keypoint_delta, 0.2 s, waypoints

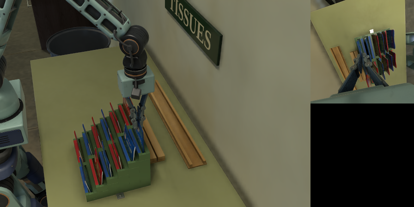R -59 741 864, 0 100 -1, -95 -1 -32, 3. Base. Camera 971, 0 61 79, 100 1 0

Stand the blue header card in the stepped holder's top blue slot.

R500500499509500505490500499 B500500500
